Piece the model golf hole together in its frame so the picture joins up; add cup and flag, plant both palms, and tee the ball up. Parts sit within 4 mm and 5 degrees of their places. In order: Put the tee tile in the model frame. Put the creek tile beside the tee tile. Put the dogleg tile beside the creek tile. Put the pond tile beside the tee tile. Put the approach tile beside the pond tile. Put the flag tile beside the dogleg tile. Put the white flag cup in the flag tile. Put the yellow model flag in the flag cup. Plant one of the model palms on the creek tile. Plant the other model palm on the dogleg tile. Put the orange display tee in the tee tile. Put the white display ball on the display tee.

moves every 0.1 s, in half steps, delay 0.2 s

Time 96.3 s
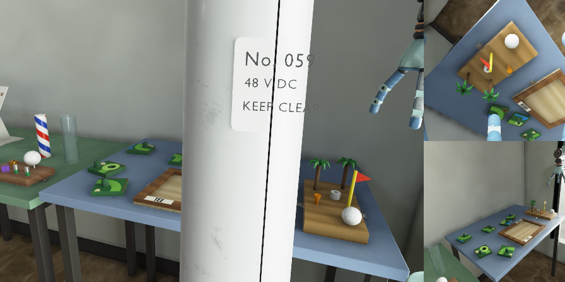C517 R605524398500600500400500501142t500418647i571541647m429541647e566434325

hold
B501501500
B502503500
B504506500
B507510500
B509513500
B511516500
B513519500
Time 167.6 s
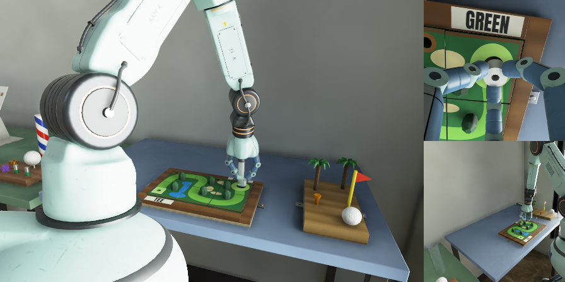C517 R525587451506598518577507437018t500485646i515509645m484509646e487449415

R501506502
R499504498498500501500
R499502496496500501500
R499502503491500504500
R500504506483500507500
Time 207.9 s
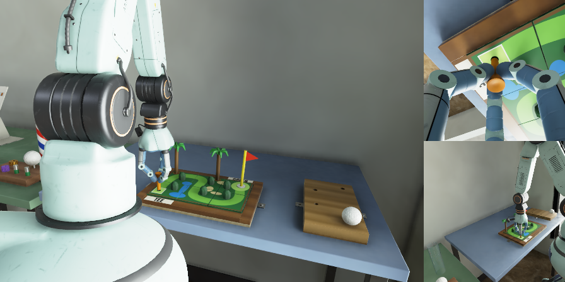C517 R464583441502600502597498525005t500491646i509506646m491506645e456439412

R500506500
hold
hold
R500512500i489494494m511494494
R502522499
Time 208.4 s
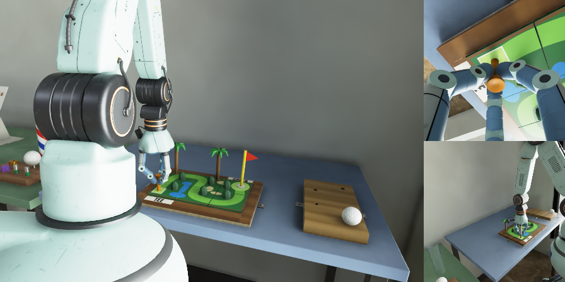C517 R464584441502600502597498525005t500491646i509506646m491506645e456439413

R503522501t500509495i487493492m513493492
R500520500t500510494i485492491m514492491
R500510500t500512494i484491490m516492490
R500502500t500513493i483491489m517491489
R500502500t500515491i480489486m520490486
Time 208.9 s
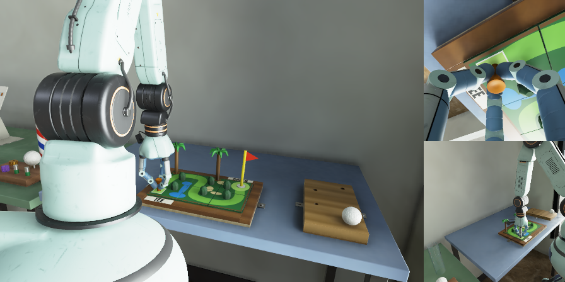C517 R465588441502600502597498525004t500491645i509505646m491505645e457442417

Rm520490487
Rt500514492i480490487m519490487
hold
Rt500511494i484492490m515492490
Rt500504498i494497497m506497497
R502500499t500499500i501500500m499500500
Rt500497500i503501500m497501500
Rt500495500i504502500m496502500
Rt500481500i515509500m484509500
Rt500472500i524514500m475514501
R501498502t500476500m480512501
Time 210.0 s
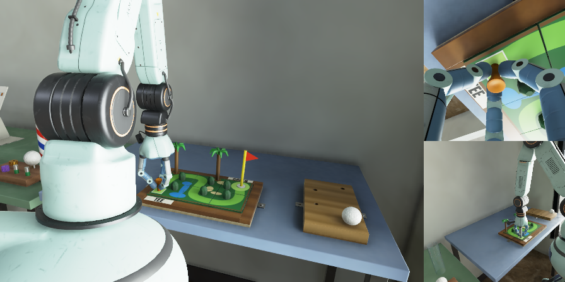C517 R465588440502600502597498525028t500478646i519511646m481511645e457442417

R501494502t500487501i512507501m488507501
R500480500
R504462499
R526452490
R555452482
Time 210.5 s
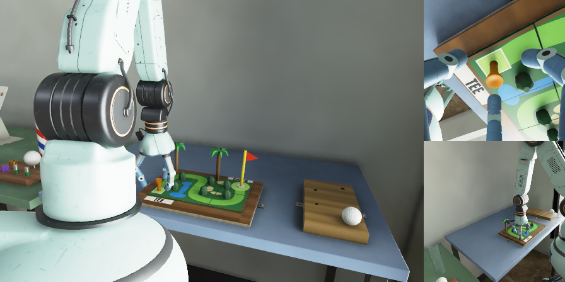C517 R465583441502600502597498525065t500459647i535520647m465520647e457439412

R578462475
R594472471498500501500
R602482470
R604486469
R605490467
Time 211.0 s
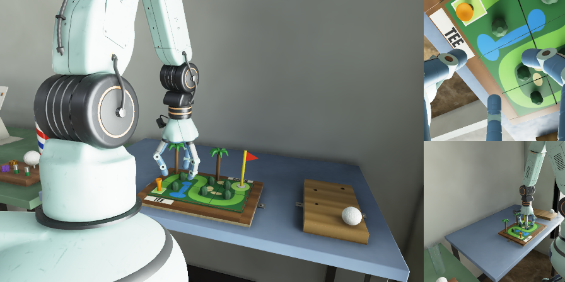C517 R486574434501600502597499525065t500459647i535520647m465520647e462434400

R605492467
R605494467
R605496467497500499500
R606496469
R606498469
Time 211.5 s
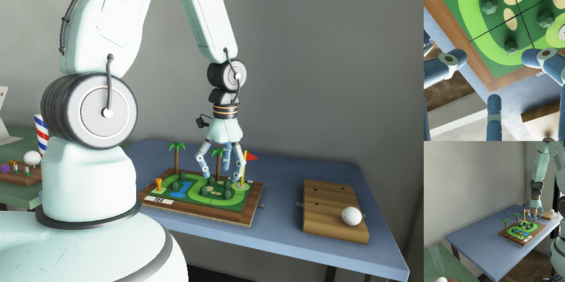C517 R515571425500600502597499525065t500459647i535520647m465520647e474436399

R605500467
R605500467
R603502468
R603502468
R606504469
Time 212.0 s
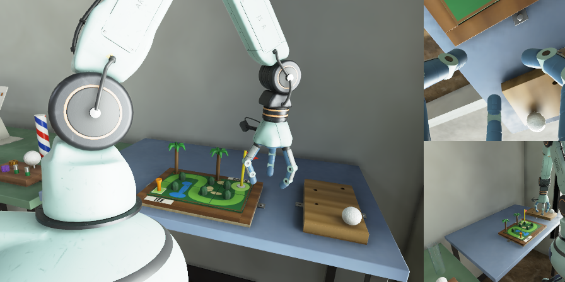C517 R544571416500600501597499525065t500459647i535520647m465520647e490442398

R604506469497500499500
R604506469
R600508469
R594512471
R584516473
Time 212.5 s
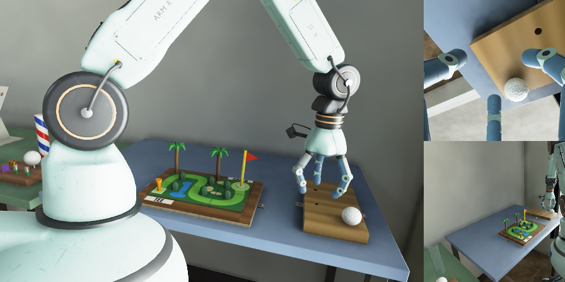C517 R572572407500600500597500525065t500459647i535520647m465520647e508452395

R562522482
R539526489
R516518496
R504506499
hold
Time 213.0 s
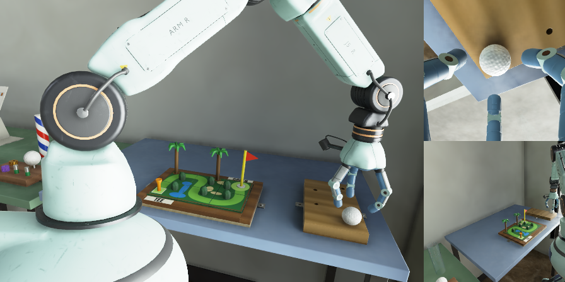C517 R587577403500600500597500525065t500459647i535520647m465520647e518462393

hold
R500518500t500506500i495497500m504497500
R500534500
R500538500t500506500i495497500m504498500
R500532500t500506500i495497500m505498500
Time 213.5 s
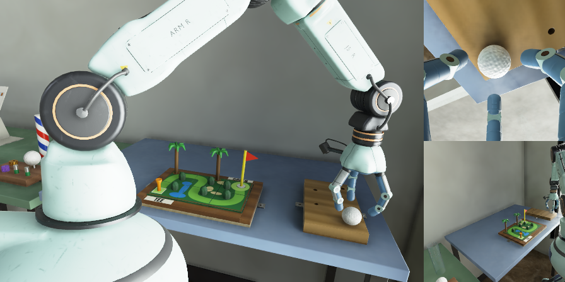C517 R587581403501600500597499525058t500464647i532518647m467518647e520464394

R499524498t500506500i495497500m505498500
R499512498t500506500i495497500m504497500
R500506500t500506500i495497500m504497500
Rt500506500i495497500m504497500
Rt500501499i499499499m505498500
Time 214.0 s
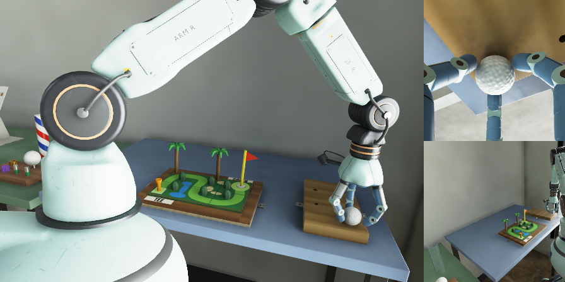C517 R587586403501600500597499525042t500472647i525515647m473515647e522466394

Rt500500499m505498500
R500500500t500505498i494496497m504498498
Rt500510498i489494497m507496497
Ri489494497
Rm507495497
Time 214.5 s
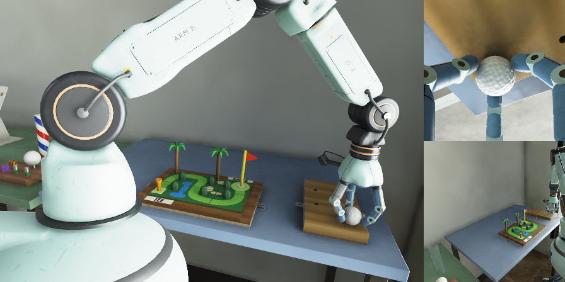C517 R587586403501600500597499525039t500474647i524514647m476514647e522466394

R500496500
R496482501
R488466503
R461458511
R435460521
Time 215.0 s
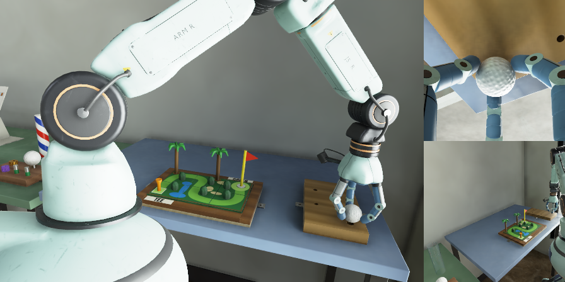C517 R585581403501600500597499525038t500474647i524515647m476514647e520464394

R414466528
R404474529
R400480531
R399484532t500508497i491493497m508496497
R397488532i490492496m509495497
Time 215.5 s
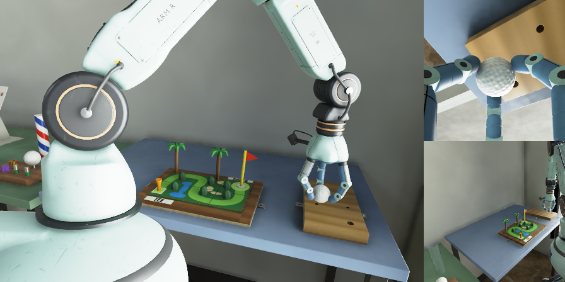C517 R563574410501600500597499525038t500474647i524515647m476514647e503449397

R399490532t500510496i489491495m510494496
R397490532i488491495m511493496
R397492532
R399494532
R400494531
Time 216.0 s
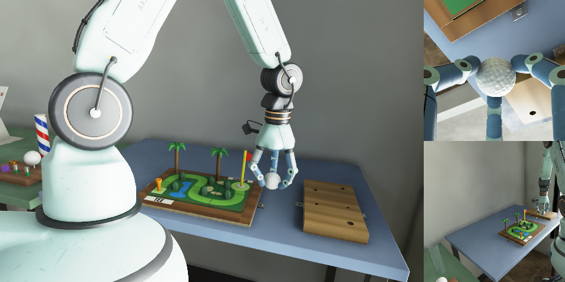C517 R534572419501600500597499525038t500475647i524514647m476514646e484440400

R399496532
R399498532
R399498532
R399500532
R397502534
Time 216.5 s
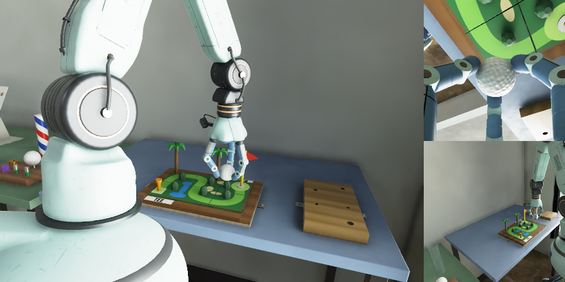C517 R506571428501600500597499525038t500475647i524514647m476514646e469435399

R399502534
R397504534
R399506534
R409510530
R422514527
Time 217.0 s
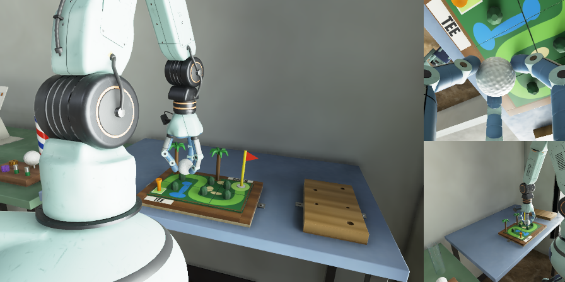C517 R479572436502600500597498525038t500475647i524514647m476514646e458433399

R443520518499500503500
R464522512
R484516508t500509497i490492496m509495497
Rt500507497i491493497m507496497
Rm507495497
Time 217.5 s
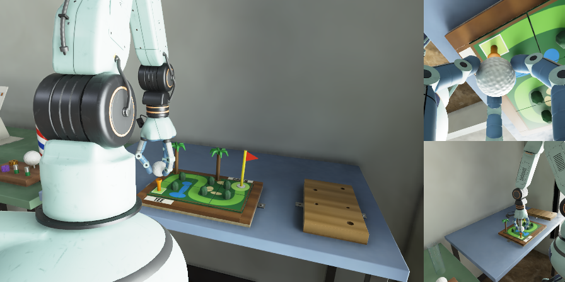C517 R465576441501600499597499525038t500475647i524514647m476514646e455435405

hold
R500500500
R499506498
R499510496
R497510499
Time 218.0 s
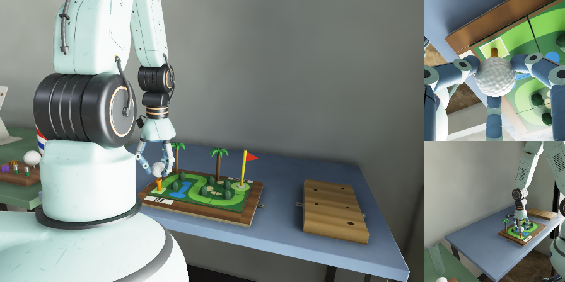C517 R465577440500600500597500525038t500474647i524514647m476514646e455435405

R498506501
R500504500502500499500
hold
hold
hold
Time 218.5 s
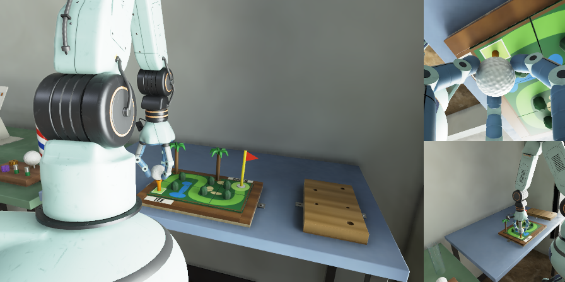C517 R465579440501600500597499525038t500474647i524514647m476514646e456436407

Rt500504499i495497499m504498499
R500498500t500501500i499500500m501500500
Rt500498500i502501500m498501500
Rt500496500i503502500m496502500
Rt500489499i509505499m491505499
R500496500t500481499i515508499m484509500
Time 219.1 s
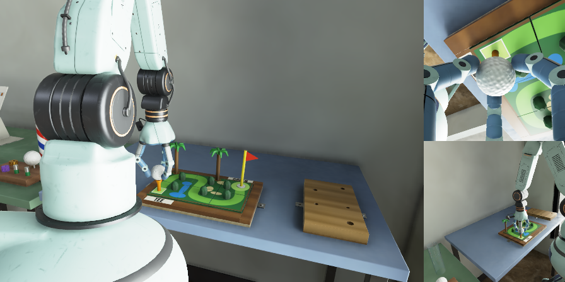C517 R465578440501600500597499525042t500472647i526515648m475515647e456436407

R500478500t500485500i512507499m488507500
R500458500
R500436500t500498500
R500420500i501500500
R500410500
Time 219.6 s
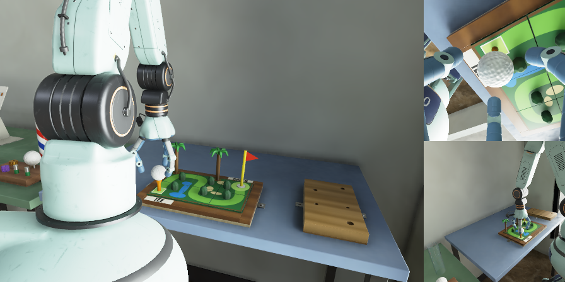C517 R465572440501600500597499525075t500454647i540523647m460523647e454432397

R500408500499500503500
R500420500
R500438500
R501464502
hold
